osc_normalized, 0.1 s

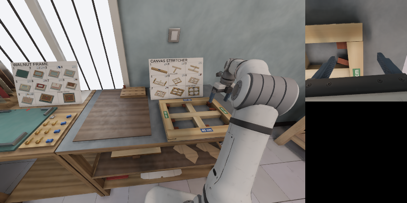R 623 -162 67, -3 0 -100, 32 -95 -1, 98. Base. Camera 9 166 461, 79 15 -60, 18 -98 0

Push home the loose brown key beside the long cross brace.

[-0.001, -0.001, -0.060, 0.000, 0.000, 0.000, -0.79, 0.000, 0.000, 0.000]
